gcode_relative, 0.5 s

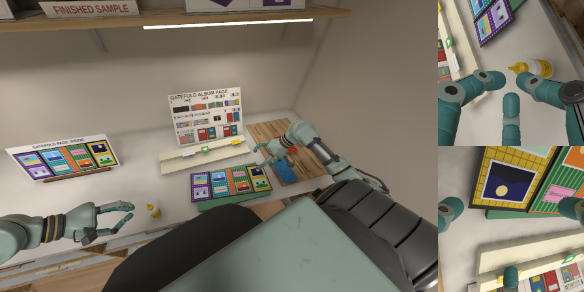R 368 -434 84, 24 37 -90, 45 78 44, 99, tips 0 -58 147, 50 29 147, -50 29 146. L 374 153 178, 10 -74 -67, -90 21 -37, 14, tips 0 15 147, 13 -7 147, -14 -7 147. Base. Head -29 49. Camera 92 -38 686, 58 -31 -75, -48 -88 0

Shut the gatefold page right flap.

T1 G91 G1 X2.5 Y7.8 Z-3.5 A-2.5 B2.6 C8.4 S100.0
